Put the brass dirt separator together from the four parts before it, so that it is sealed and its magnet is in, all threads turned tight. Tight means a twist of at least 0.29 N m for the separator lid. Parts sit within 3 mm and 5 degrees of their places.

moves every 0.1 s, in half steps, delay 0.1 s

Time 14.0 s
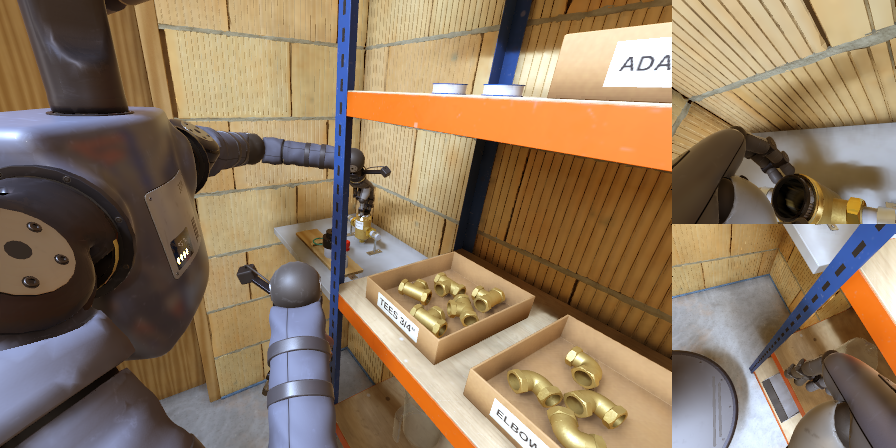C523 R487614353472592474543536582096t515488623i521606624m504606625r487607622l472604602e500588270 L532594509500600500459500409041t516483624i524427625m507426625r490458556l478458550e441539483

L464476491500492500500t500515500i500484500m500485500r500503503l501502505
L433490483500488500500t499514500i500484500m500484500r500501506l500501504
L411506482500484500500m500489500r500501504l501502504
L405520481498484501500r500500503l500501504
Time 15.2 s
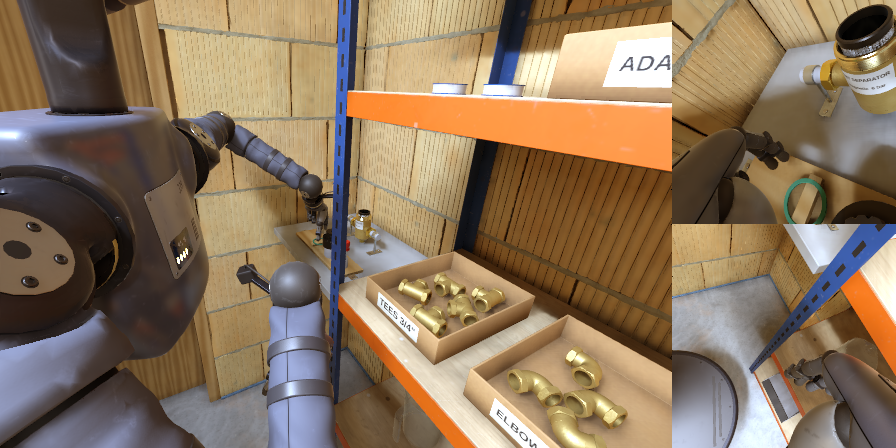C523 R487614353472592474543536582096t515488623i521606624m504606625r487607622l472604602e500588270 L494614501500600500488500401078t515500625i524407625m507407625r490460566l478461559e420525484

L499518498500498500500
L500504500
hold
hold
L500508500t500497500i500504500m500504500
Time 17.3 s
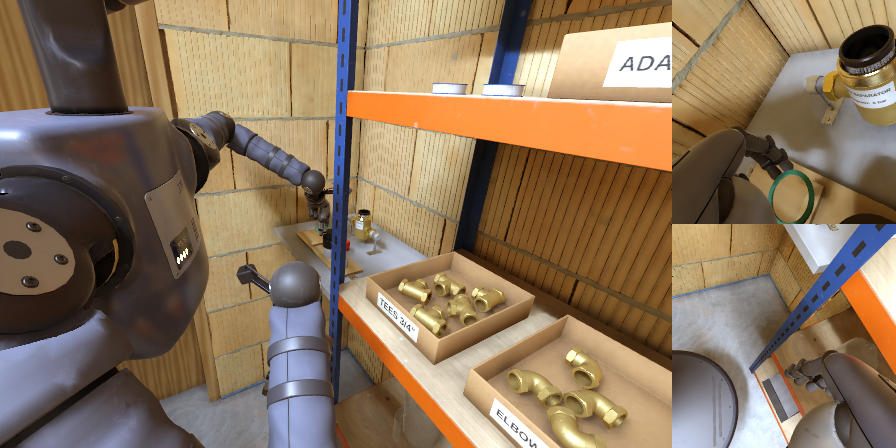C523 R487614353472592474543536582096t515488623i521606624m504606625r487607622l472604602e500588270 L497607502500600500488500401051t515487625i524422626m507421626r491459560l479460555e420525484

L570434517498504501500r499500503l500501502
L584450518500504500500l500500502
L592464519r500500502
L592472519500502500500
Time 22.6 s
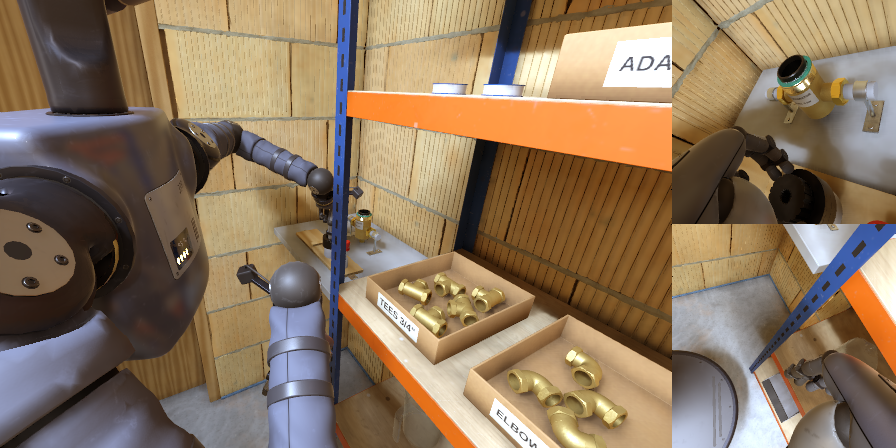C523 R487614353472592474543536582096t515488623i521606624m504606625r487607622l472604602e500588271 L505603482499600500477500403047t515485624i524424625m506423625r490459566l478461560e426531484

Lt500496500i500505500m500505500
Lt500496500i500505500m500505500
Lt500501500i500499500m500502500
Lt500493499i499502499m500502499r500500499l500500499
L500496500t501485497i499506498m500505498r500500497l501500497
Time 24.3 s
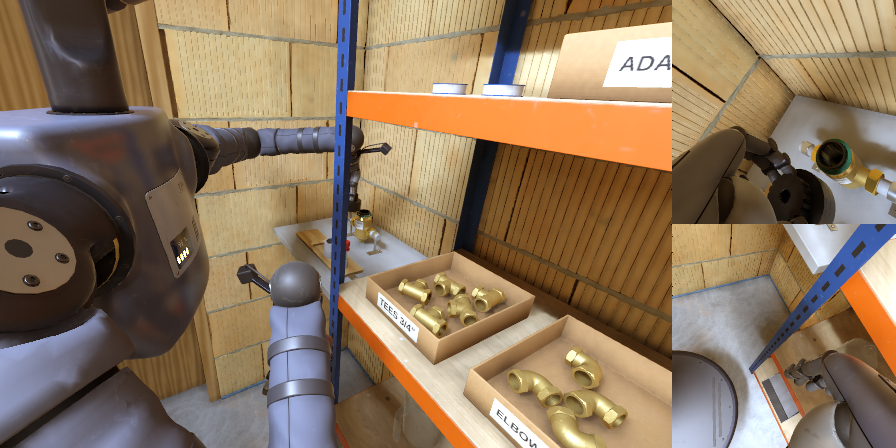C523 R487614354472592474543536582096t515488623i521606624m504606625r487607622l472604602e500588270 L521575499499600499500499400036t515481624i525430625m507429625r490459557l479459552e441536484

L547510549502482499500
L526542528503490500500
L509548511
L500538503
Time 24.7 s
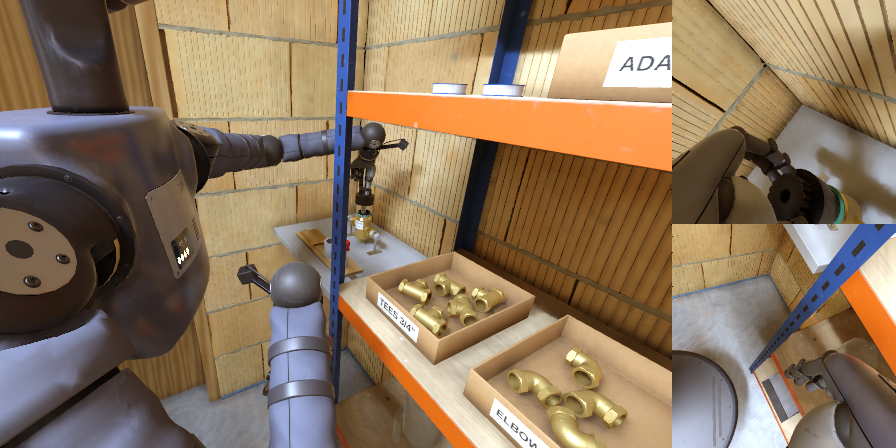C523 R487614353472592474543536582096t515488623i521606624m504606625r487607622l472604602e500588270 L532575509499600499513499401036t515481624i525430625m507429625r490458556l478459551e455540480

L498518501
L500504500
hold
hold
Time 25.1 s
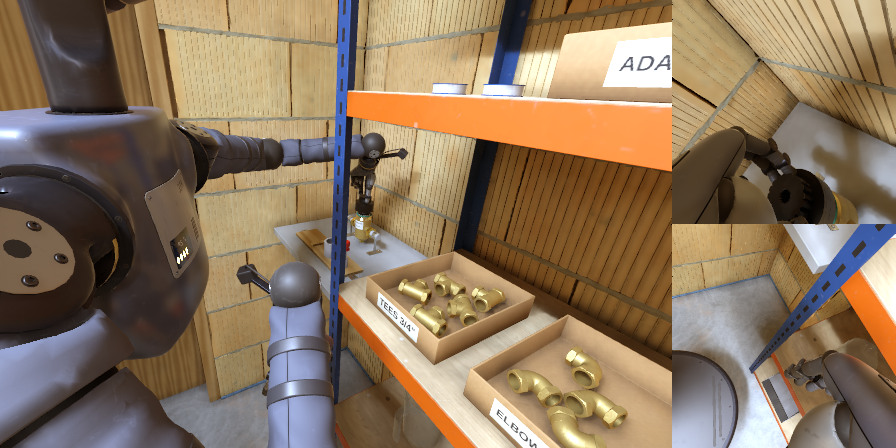C523 R487614353472592474543536582096t515488623i521606624m504606625r487607622l472604602e500588270 L532582510499600500513500401036t515481624i525430625m507429625r490458556l478459551e455542480

L497504497502500496500
L496510495502500493500
L496514498
L500514500
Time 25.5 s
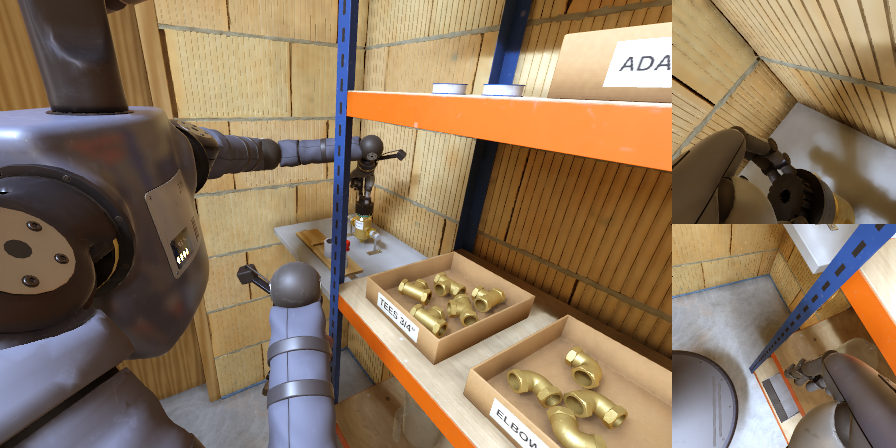C523 R487614353472592474543536582096t515488623i521606624m504606625r487607622l472604602e500588270 L532583509502600501513500401036t515481624i525430625m507429625r490458556l478459551e453542480

L500512500
L502512499
L500512500
L499512498
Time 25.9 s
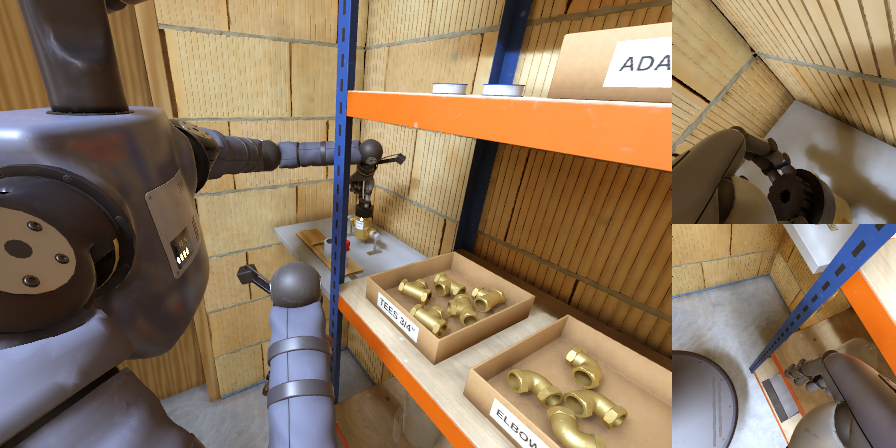C523 R487614353472592474543536582096t515488623i521606624m504606625r487607622l472604602e500588270 L532587510502600501513500401036t515481624i525430625m507429625r490458556l478459551e453543480

L499508498
hold
hold
L502500499500508503500
L502498499500518506500t502482497i498510498r499499499l500499500
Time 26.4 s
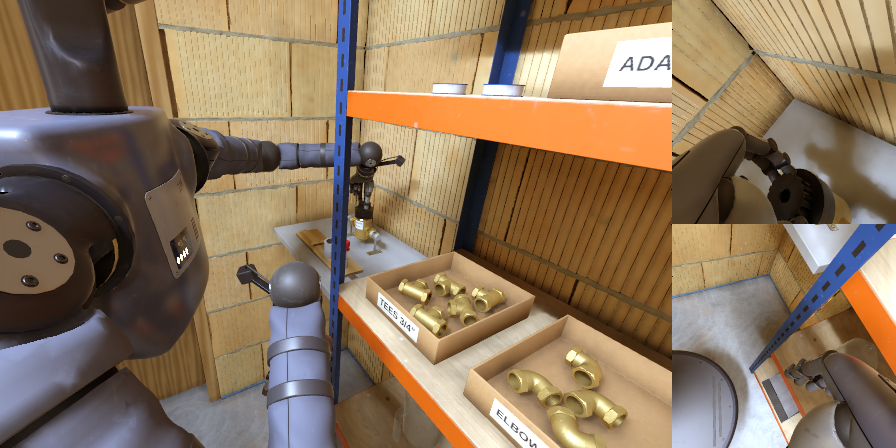C523 R487614353472592474543536582096t515488623i521606624m504606625r487607622l472604602e500588270 L532588510502600501513500401036t515481624i525430626m507429625r490458556l478459551e453543480

L502498499498536504500
L502500499498558501500
L502500499499580498500
L500500500499596498500
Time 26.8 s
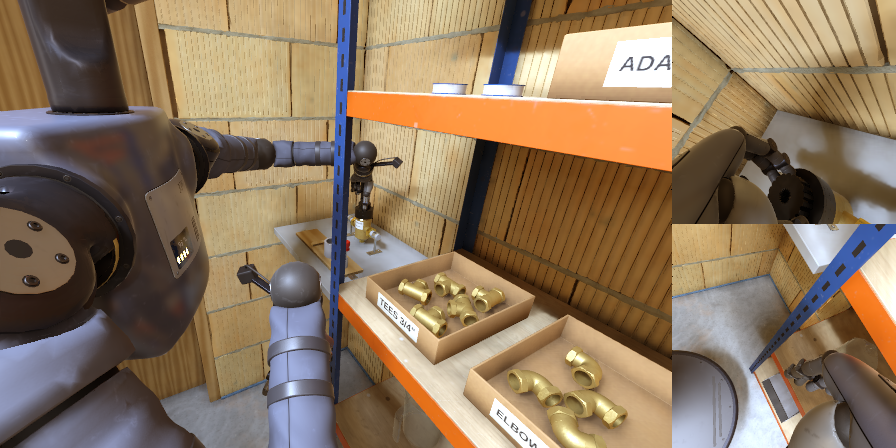C523 R487614353472592474543536582096t515488623i521606624m504606625r487607622l472604602e500588270 L532588510499600500492500400036t516481624i524429626m506429625r490457556l478458551e447541482

L499500498500598500500
L499500498500594500500t500483497m500508498
L499500498499586498500
L499500498499580498500
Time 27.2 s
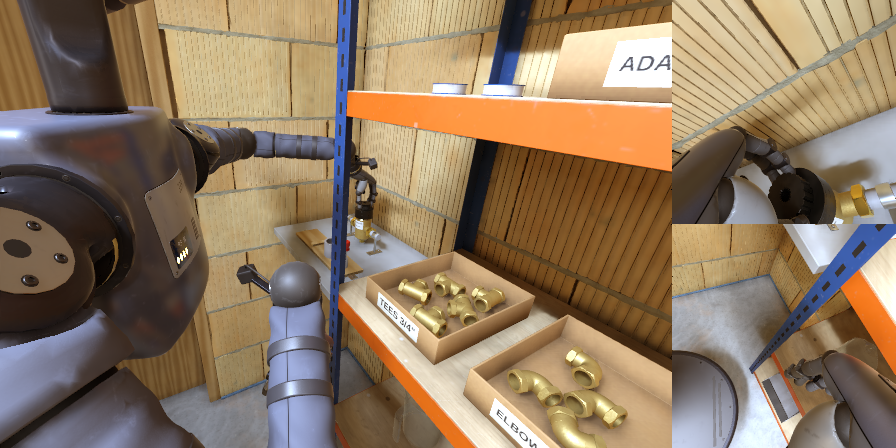C523 R487614353472592474543536582096t515488623i521606624m504606625r487607622l472604602e500588270 L532588510499600500424499436036t517480625i524429626m506429625r490457556l478458551e434534484

L500500500500576500500
L500500500500574500500
L500498500499574498500e528512499
L498498501500578500500
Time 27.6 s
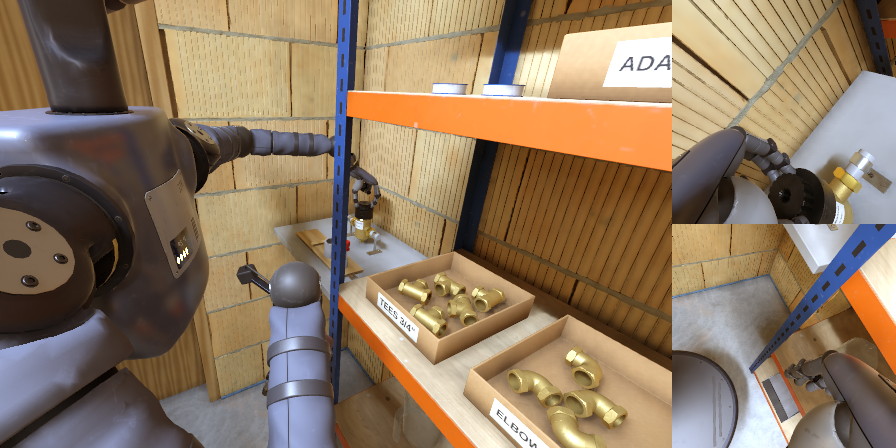C523 R487614353472592474543536582096t515488623i521606624m504606625r487607622l472604602e500588270 L532588509499600500401499489036t516480625i524429626m506429625r490457556l478458551e433534484

L498500501500586500500
L498500501500592500500t498483496
L498500501500584500500
L498500501500570500500
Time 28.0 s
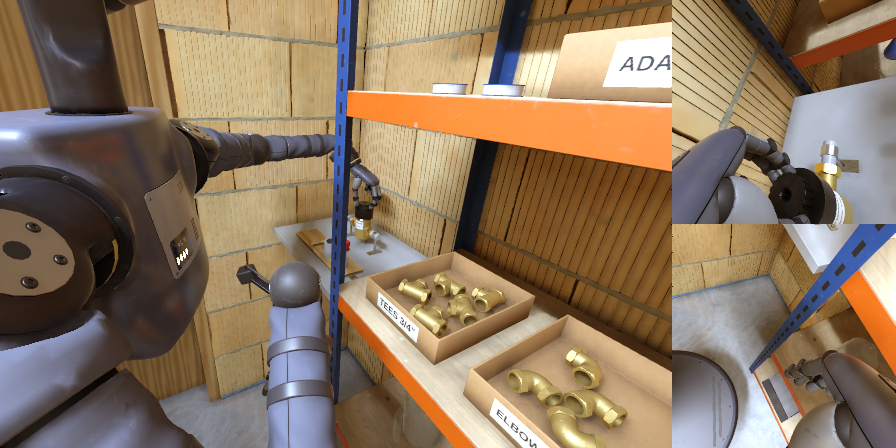C523 R487614353472592474543536582096t515488623i521606624m504606625r487607622l472604602e500588270 L532588509500600500409500542036t517480625i524429626m506429625r490457556l478458551e447540482

L498498501500542500500
L498498501501516502500
hold
Lt497484496i498511497
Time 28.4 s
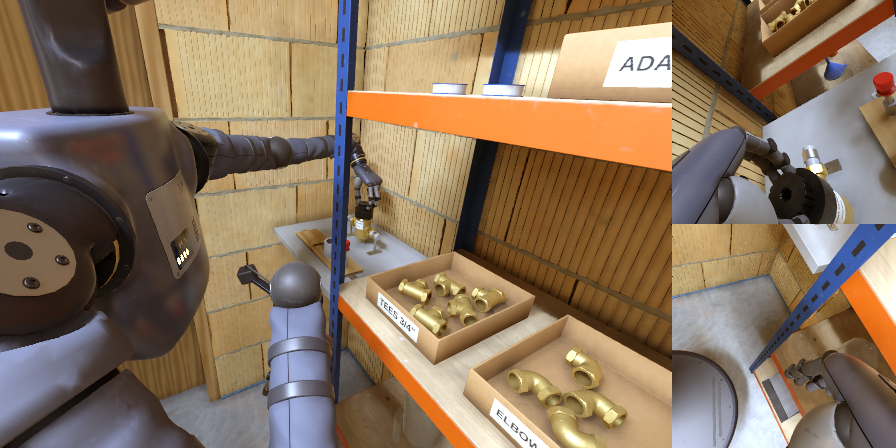C523 R487614353472592474543536583096t515488623i521606624m504606625r487607622l472604602e500588270 L532588509500600499435501576036t517480624i524429626m506429625r490457556l478458551e462540478

L498500501t497487498i499509498m500507498
L498500501501498502500t499495499i500503499m500503499
L500500503501494502500t501500500i500499500m500499500
L500502503501476502500t501502500i500498500m500498500
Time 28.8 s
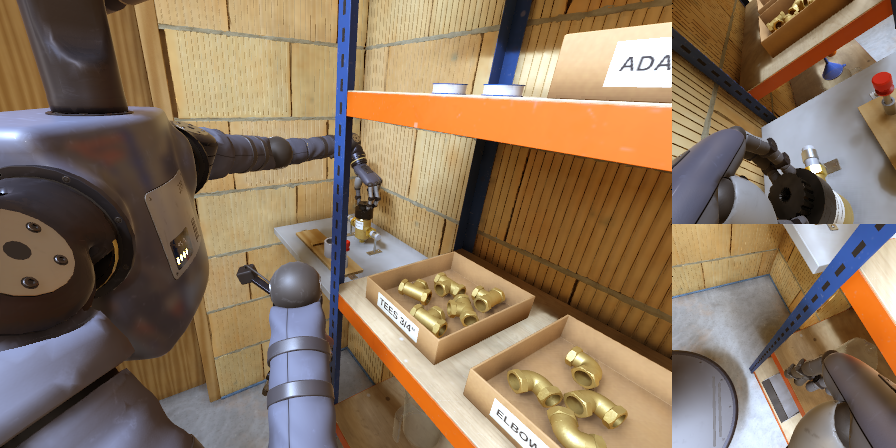C523 R487614353472592474543536583096t515488623i521606624m504606625r487607622l472604602e500588270 L532588509500600500435500576037t516481625i525429626m506429626r490457556l478458551e462540478

L500500503501454502500t500503500i499497500m500497500
L497500503500428500500t500504500i500496500m500496500e398490529
L497500500500410500500t499504500i499493500m500494500r500501502l500500502
L496498495499410498500t499502500i500496500r500502506l500501504
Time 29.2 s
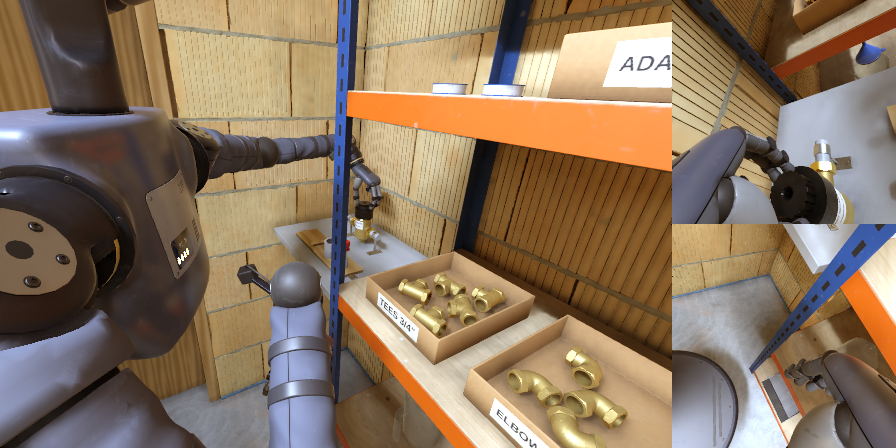C523 R487614353472592474543536582096t515488623i521606624m504606625r487607622l472604602e500588270 L532588510499600501413499550044t517484625i524425626m506425626r490457556l478458551e448540482

L499498496499418498500t499500500r500501505l501503504
L503500497500424500500l501502505
L502502499500426500500r501502504l500500503
L500502500500426500500l500499503
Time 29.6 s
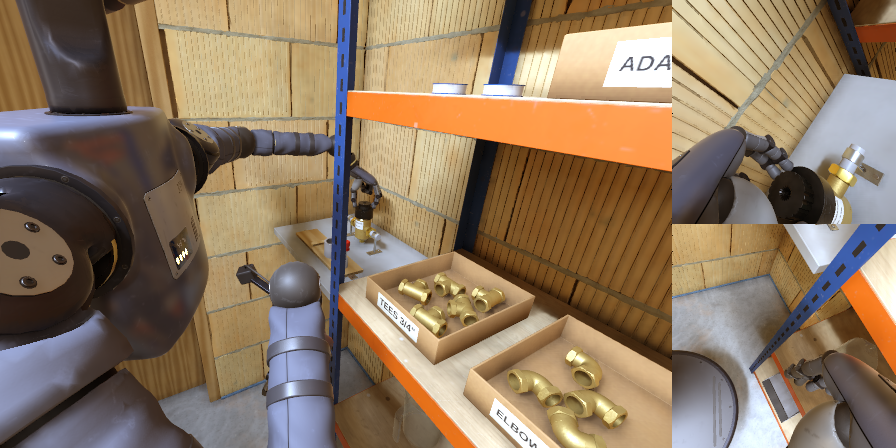C523 R487614353472592474543536582096t515488623i521606624m504606625r487607622l472604602e500588270 L532588509499600500401499488050t516486625i524421626m507421626r490459561l478461556e433534484

L500500500500426500500r500501503l501500502
L500500500500418500500r500499502l501501502
L502500499500410500500
L503500500500402500500m500501500
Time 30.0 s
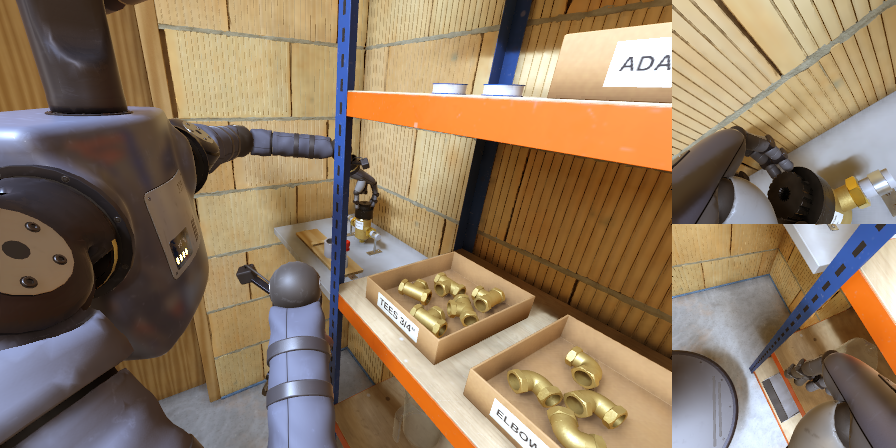C523 R486614353472592474543536582096t515488623i521606624m504606625r487607622l472604602e500588270 L532588509499600499423499436050t516485625i524421626m507420626r490460565l479461559e433534484

L501500502501394502500e576534488
L500498500501400502500
L502498499501416502500
L500500500501444502500i499501500
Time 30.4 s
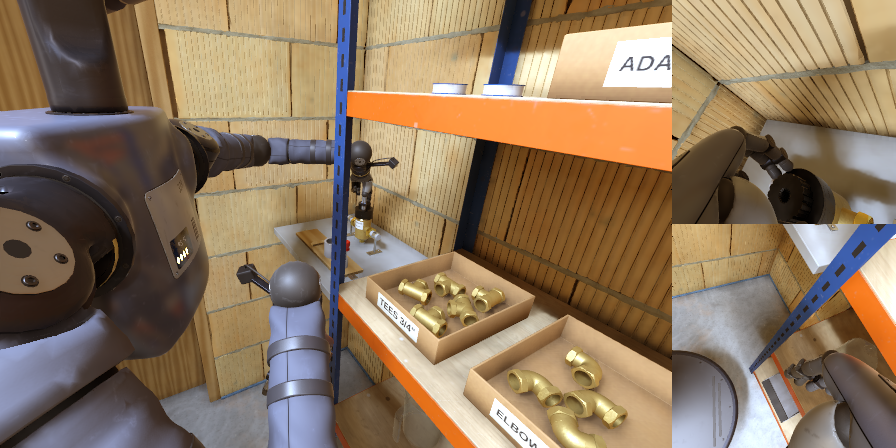C523 R487614353472592474543536582096t515488623i521606624m504606625r487607622l472604602e500588270 L532588510500600500479500402050t516485625i524421626m507421626r491460566l479461560e447541482

L499500498498474501500
hold
hold
hold
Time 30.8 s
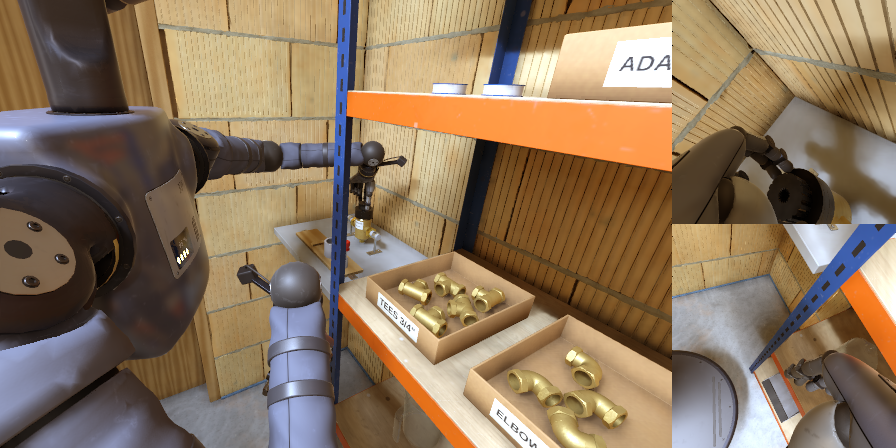C523 R487614353472592474543536582096t515488623i521606624m504606625r487607622l472604602e500588270 L532588509500600500514500401049t516485625i523421626m507421626r491460566l479461560e455543480

Lt499495500i500506500m500506500
L500502500500502500500
Lt500495500i500506500m500506500
L500500500500502500500t500495500i500506500m500506500
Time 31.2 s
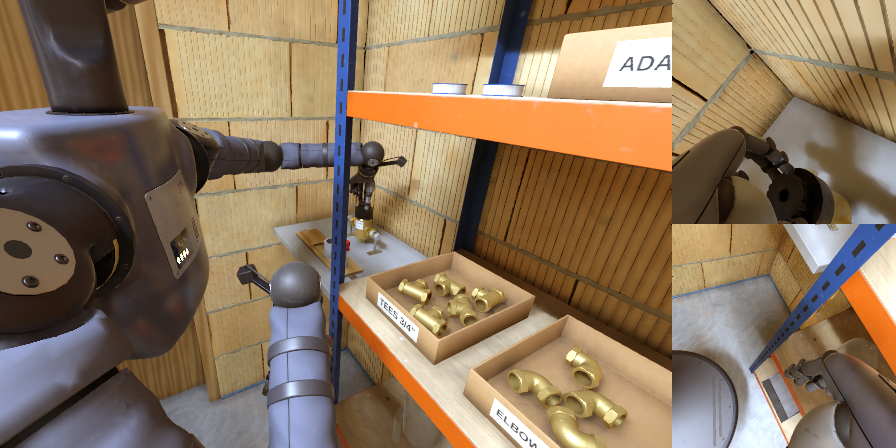C523 R487614353472592474543536582096t515488623i521606624m504606625r487607622l472604602e500588270 L532588509500600500513500401041t515482625i523426626m507425626r491460566l479461560e454543480

L500498500500506500500t500500499i500502500m500501500
L500500500500512500500t500493499i500504499m500504499l500500499
L500500497500528500500t501486497i500506498m500506497r499500497l500500497
L499498498500548500500t501481496i499508498m499508497l501500497
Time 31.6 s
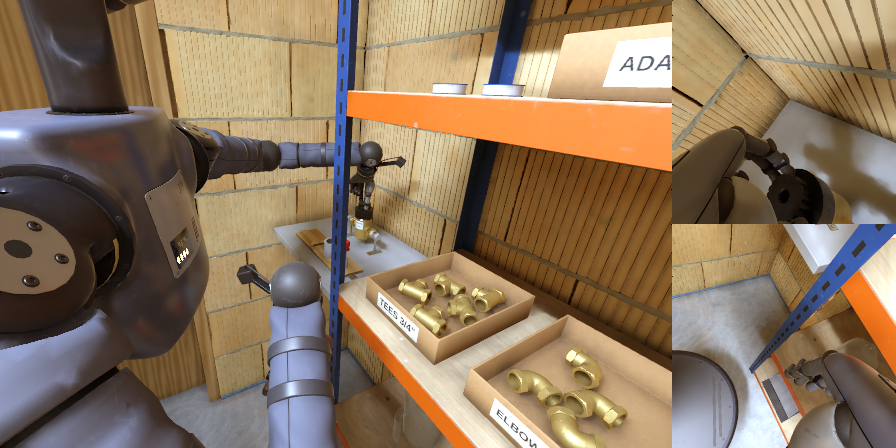C523 R487614353472592474543536582096t515488623i521606624m504606625r487607622l472604602e500588270 L532588510500600500508500400039t515482624i524429626m507427626r491460566l479461560e453543480

L500498500500576500500i499508498r500500497
L500498500500596500500i499509498m500509497r500500497l501499497
L498498501499602498500t500483496
L498498501499600498500t499483496r500500497l500500498
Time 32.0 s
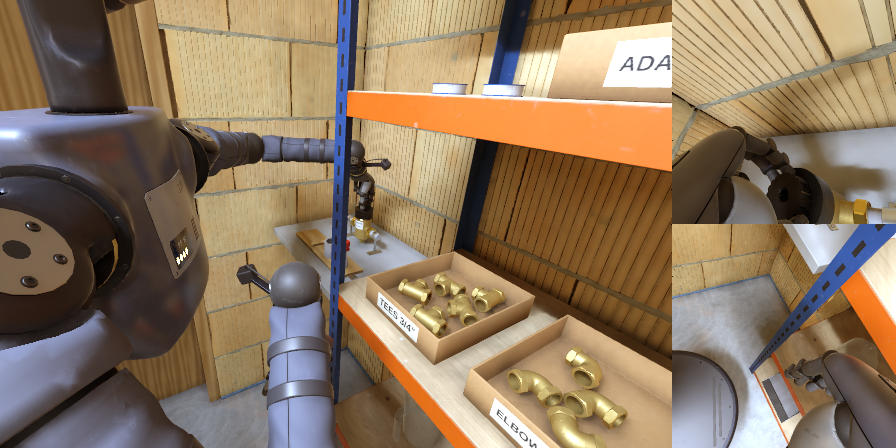C523 R487614353472592474543536582096t515488623i521606624m504606625r487607622l472604602e500588270 L532588509499600500456499410036t516480624i524429625m506428625r490460562l479461556e441538483

L500498500499592498500r500499497l500500498
L498498501499580498500
L498498501500574497500
L498496501500574497500r500499498l500499498
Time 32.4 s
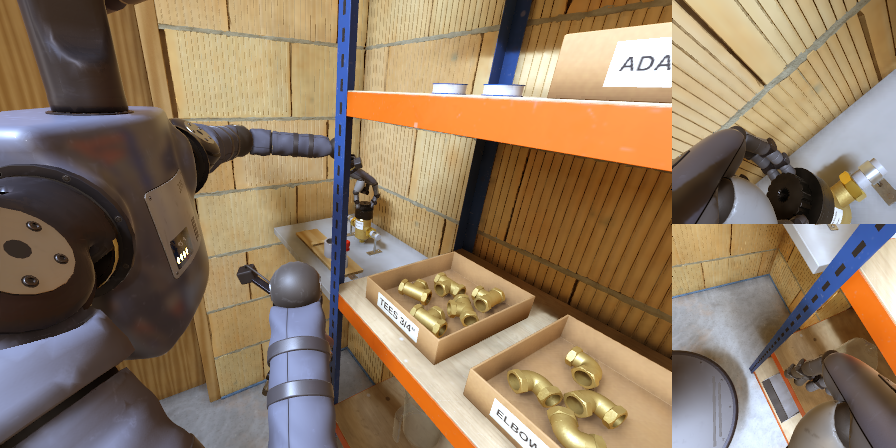C523 R487614353472592474543536582096t515488623i521606624m504606625r487607622l472604602e500588270 L532589509499600500406499465036t516480624i524429625m507428625r490459558l479460553e432533484

L500496503499576498500
L500498503500576500500e543518498
L500496503500584500500t498483497r499499499l500499499
L501496504500592500500
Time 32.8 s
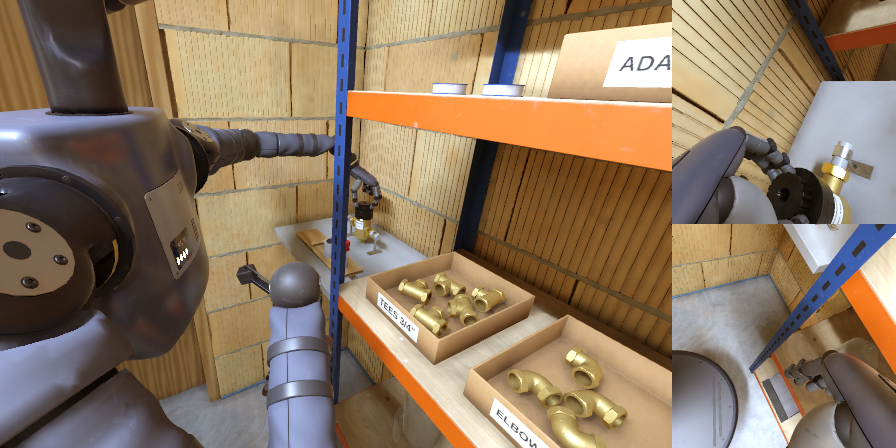C523 R487614353472592474543536582096t515488623i521606624m504606625r487607622l472604602e500588270 L532589509499600501403499522036t517479624i524429625m507428625r490458557l478459551e437536484

L501498504499588498500
L500498503499574498500
L500496500500546500500t495484496i499510498r500499500
L500496500498518501500
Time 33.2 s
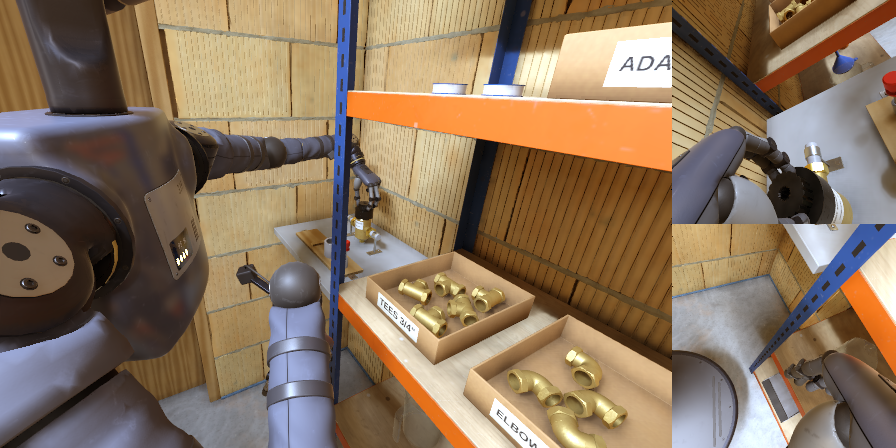C523 R487614353472592474543536583096t515488623i521606624m504606625r487607622l472604602e500588271 L532589509500600500432500573036t518479624i524428625m507428625r490458556l478458551e458541479

hold
hold
L501498502500498500500t497486497i498509498m500508498
L501498502500494500500t499494499i499504499m500504499
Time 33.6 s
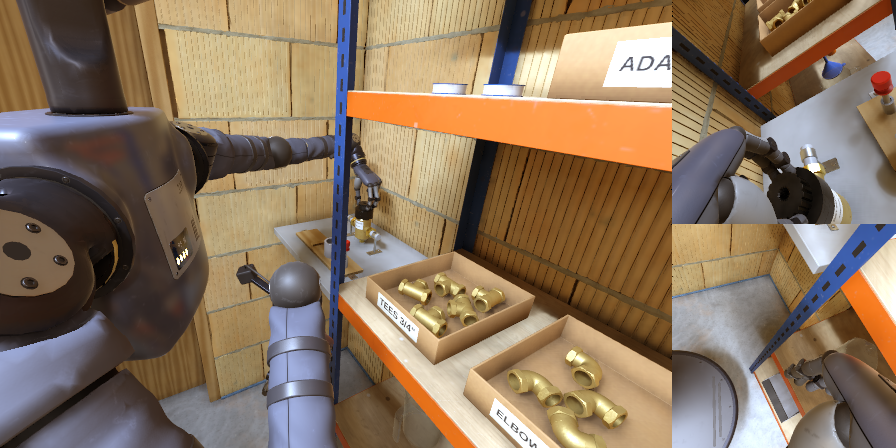C523 R487614353472592474543536583096t515488623i521606624m504606625r487607622l472604602e500588271 L532589509500600500435500576036t516479624i525429625m507427625r490457556l478458551e462540478

L501498502500474500500t500501500i500499500m500499500
L501498504500450500500t500502500i500498500m500498500
L500498503500426500500t500502500i500497500m500497500
L500500500500410500500t500504500i500497500m500496500
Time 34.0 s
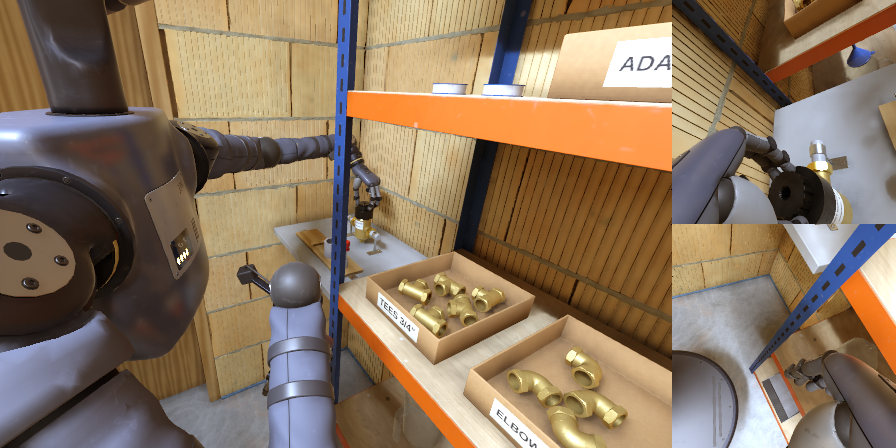C523 R487614353472592474543536582096t515488623i521606624m504606625r487607622l472604602e500588271 L532589510499600501417499556041t516481624i525426626m507425625r490457556l478458551e453541481

L500498497499410498500t500504500i500495500m499496500r500502503l500501503
L499498496499418498500i499496500m499497500r500501503
L500500497499422498500r500502507l501502506
L502502499500426500500i499500500l500501504
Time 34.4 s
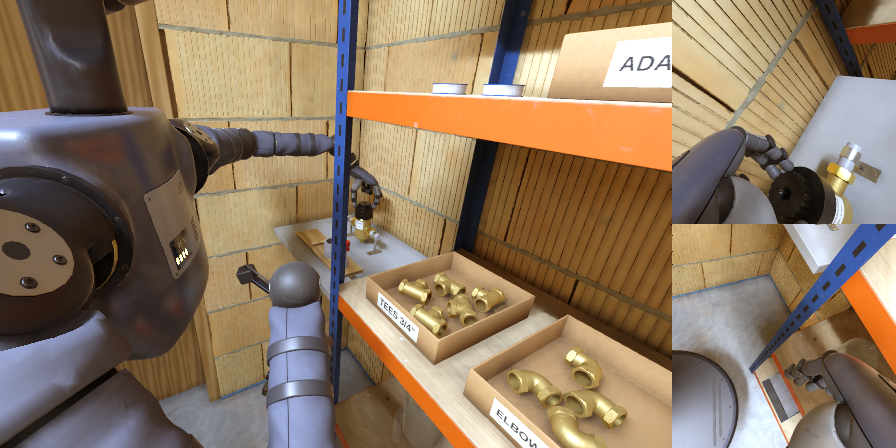C523 R486614353472592474543536582096t515488623i521606624m504606625r487607622l472604602e500588270 L532588510499600500400499501049t516485624i525421626m506421625r490458558l478459553e435536484

L502500499500426500500t499500500r500500504l500500503
L502498499500426500500r500500502l500500502
L500500500500418500500r500500502
L500500500500408500500e537516497
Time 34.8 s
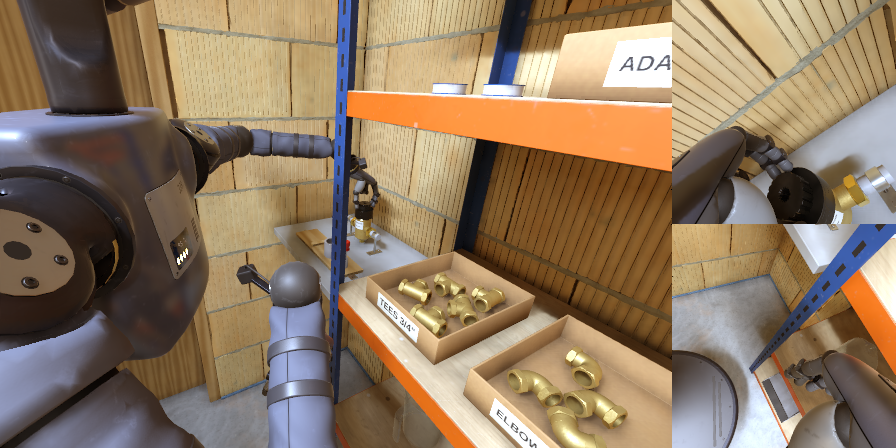C523 R487614353472592474543536582096t515488623i521606624m504606625r487607622l472604602e500588271 L532589509499600500419499441049t515485624i524421626m506421625r490459564l478460558e432534484

L501498502502402499500l501500501
L503500500500396500500
L502502499501402502500
L502500499501418502500
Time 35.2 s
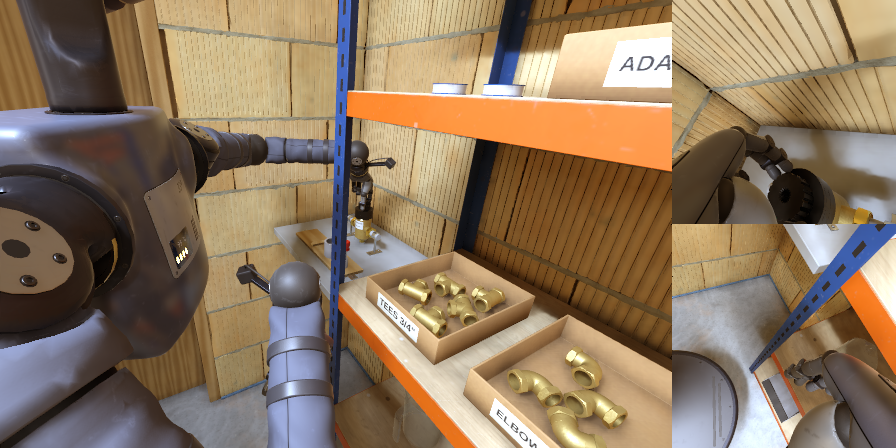C523 R487614353472592474543536582096t515488623i521606624m504606625r487607622l472604602e500588270 L532588510501600499481500402049t515485624i524421626m506421625r490459565l479460559e443539483

L499500498500446503500
L499500498498476501500
hold
hold
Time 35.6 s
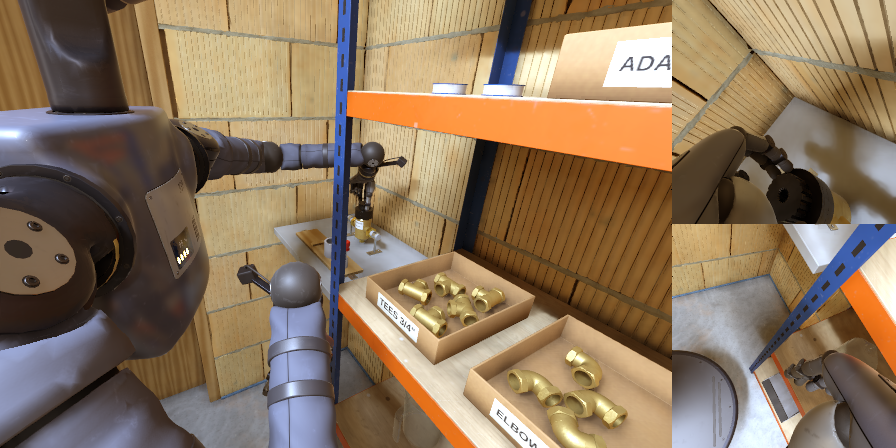C523 R487614353472592474543536582096t515488623i521606624m504606625r487607622l472604602e500588270 L532588509500600500514500401049t515485624i524421626m506421625r490459566l479460559e454544480

Lt500499500i500501500m500501500
Lt500495500i500505500m500505500
L500500500i500505500
L500500500500502500500t500495500i500505500m500505500
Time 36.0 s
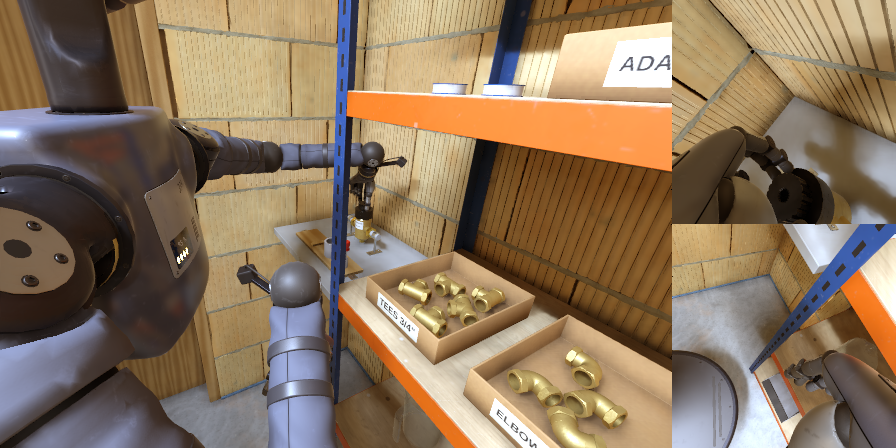C523 R487614353472592474543536582096t515488623i521606624m504606625r487607622l472604602e500588270 L532588509500600500514500401044t515483624i524424626m506424625r490459566l479460559e455544480

Lt500501500i500506500m500505500
L498500501500506500500t500501500i500506500m500505500
L498500501500512500500t500498500i500501500m500501500
L499500498500528500500t500490499i500502499m500502499r500500499
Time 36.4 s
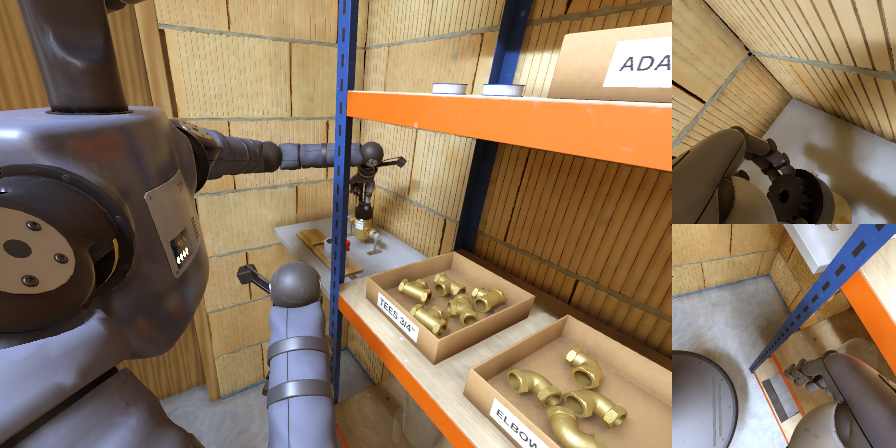C523 R487614353472592474543536582096t515488623i521606624m504606625r487607622l472604602e500588270 L532588510500600500510500401039t515483625i524429626m506428626r490459566l479460559e454544480

L500500497500550500500t500483497i499505498m500504498r500500497l500500498e455478515
L499500498500576500500t500481496i499508498m500507497
L498498501500596500500r500500497l501500497
L498498501500602500500t500482496i499510498m500509498r500500497
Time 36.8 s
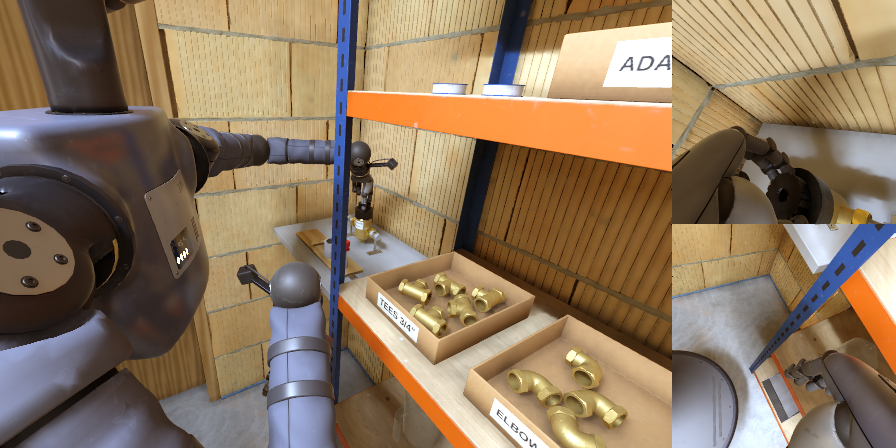C523 R487614353472592474543536582096t515488623i521606624m504606625r487607622l472604602e500588270 L532589509499600500474500403037t516480624i524429625m506428625r490459563l478460557e445540483

L498498501499600498500l501499498
L498498501499592498500r500500497l500500498
L498498501499580498500
L500498503500574497500r500499497l500500498
